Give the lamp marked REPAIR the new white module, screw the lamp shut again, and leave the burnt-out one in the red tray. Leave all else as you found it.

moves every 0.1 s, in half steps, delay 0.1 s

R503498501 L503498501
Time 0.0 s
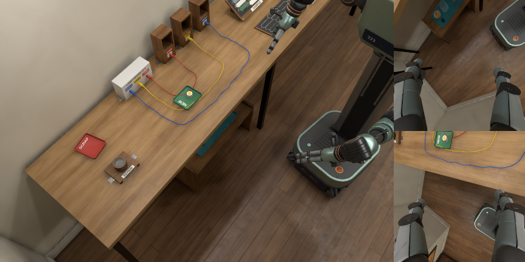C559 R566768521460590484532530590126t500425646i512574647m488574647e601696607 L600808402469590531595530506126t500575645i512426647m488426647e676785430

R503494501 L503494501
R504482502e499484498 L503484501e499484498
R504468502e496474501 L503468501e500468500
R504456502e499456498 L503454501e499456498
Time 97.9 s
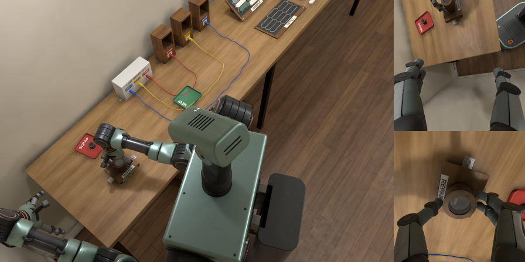C559 R399827412498600500401498514062t500460645i512539646m488539646e478774391 L360778342509590542558530424126t500575645i512426647m488426647e425755294

R503498501500394500500
R503498501500394500500
R501496502502394499500
R501498502502392499500
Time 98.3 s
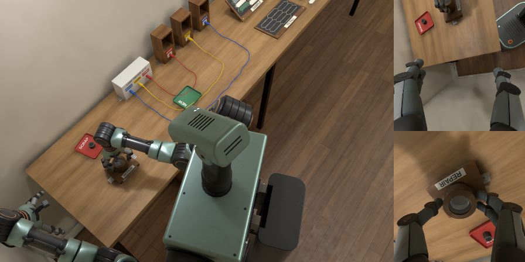C559 R400827412499600499420499440062t500460645i512539646m488539646e477774392 L360778342509590542558530424126t500575645i512426647m488426647e425755294

R500498500500394500500
R502498499500392500500
R502496499500394500500
R502498499500394500500
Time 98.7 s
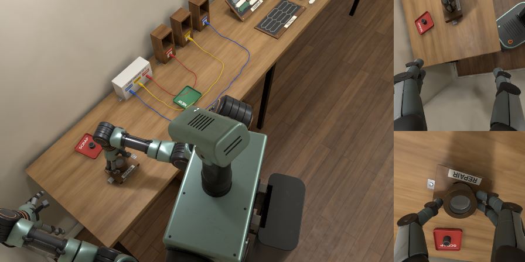C559 R399827412500600499485499401062t500460645i512539646m488539646e477773392 L360778342509590542558530424126t500575645i512426647m488426647e425755294

R500498500500394500500
R500498500500392500500
R501498497500392500500
R501498497500396500500
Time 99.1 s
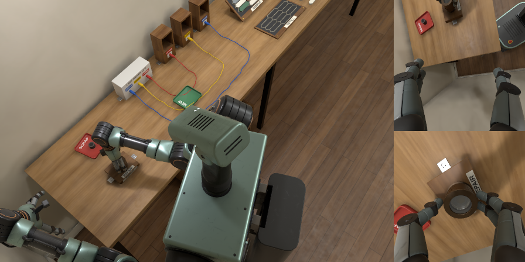C559 R399827412501600499559498419062t500460645i512539646m488539646e476773392 L360778342509590542558530424126t500575645i512426647m488426647e425755294

R502498499500414500500
R502498499501440502500
R502498499501466502500
hold
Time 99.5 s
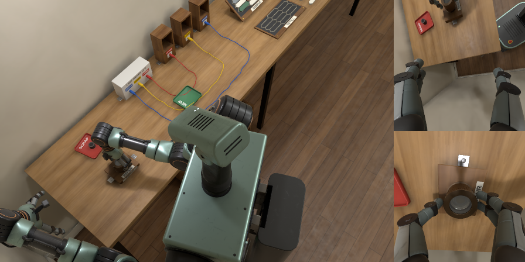C559 R399827412501600500590499455062t500460645i512539646m488539646e476773391 L360778342509590542558530424126t500575645i512426647m488426647e425755294

hold
hold
Rt500505500i500495500m500495500
R504496499
Rt500505500i500495500m500495500
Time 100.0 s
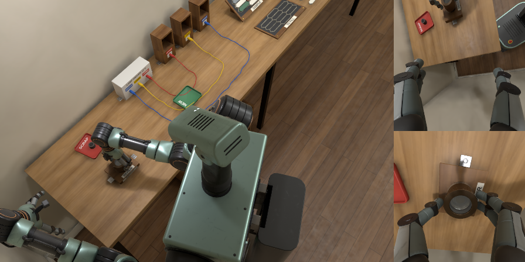C559 R399827412501600500590499456056t500463645i512536646m488536646e476773391 L360778342509590542558530424126t500575645i512426647m488426647e425755294

R504498499t500505500i500495500m500495500
Rt500499500i500495500m500495500
R502500499500504500500t500504500i500497500m500497500
R502500499500524500500t500514497i500491498m500491498
R502498499500548500500t500524494i500485497m500484497
